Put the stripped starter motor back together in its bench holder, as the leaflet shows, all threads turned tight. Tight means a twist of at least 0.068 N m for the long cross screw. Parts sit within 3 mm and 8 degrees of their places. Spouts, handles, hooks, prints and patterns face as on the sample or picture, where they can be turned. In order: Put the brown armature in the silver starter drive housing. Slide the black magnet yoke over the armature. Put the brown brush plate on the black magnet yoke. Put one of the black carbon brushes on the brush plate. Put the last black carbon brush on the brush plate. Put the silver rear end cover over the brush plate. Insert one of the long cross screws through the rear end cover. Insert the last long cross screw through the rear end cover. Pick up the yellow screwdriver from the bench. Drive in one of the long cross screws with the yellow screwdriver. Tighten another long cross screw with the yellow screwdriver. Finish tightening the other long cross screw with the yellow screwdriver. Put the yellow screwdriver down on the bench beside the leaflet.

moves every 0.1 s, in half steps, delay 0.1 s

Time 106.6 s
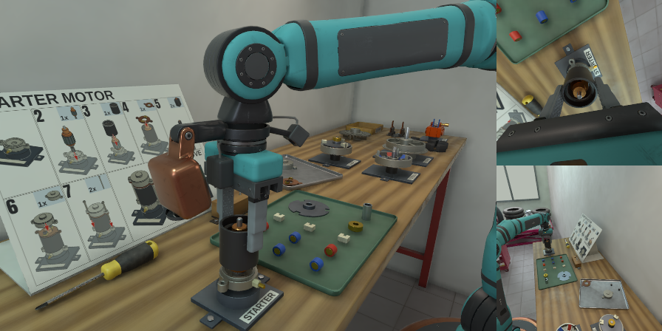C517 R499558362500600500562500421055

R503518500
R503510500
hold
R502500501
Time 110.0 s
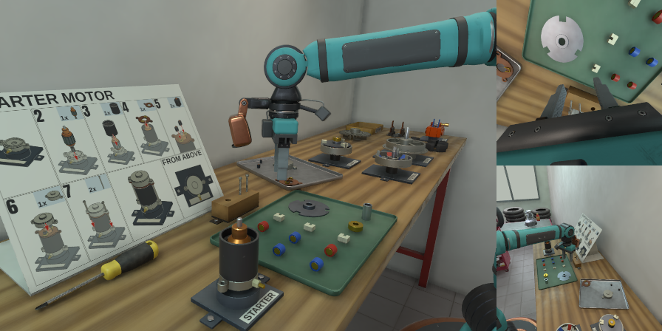C517 R522559441500600499499499400051

R545526643503536500500
R542528643503534500500
R542528643501534498500
R541530639500534500500
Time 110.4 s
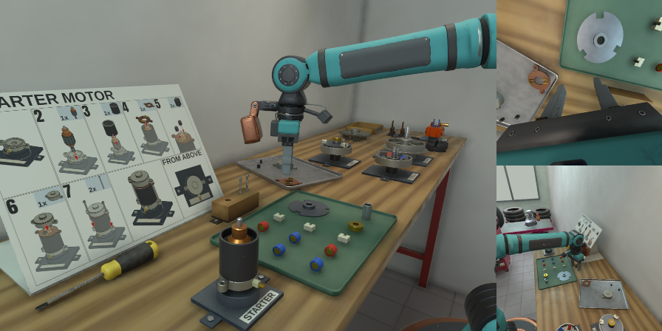C517 R529564464500600500479500402051

R538534629502532501500
R531536599503524500500
R523536565503516500500
R512526535
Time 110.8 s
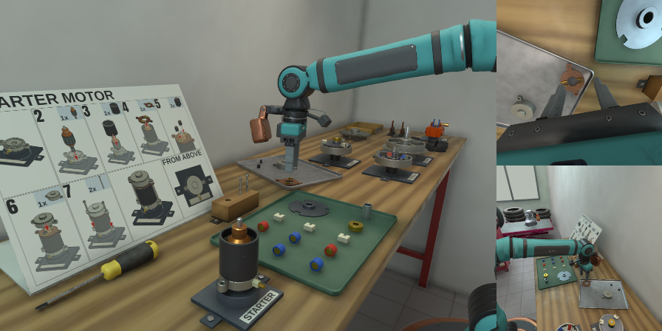C517 R534569483499600499463499407051

R505514515
hold
hold
hold
hold
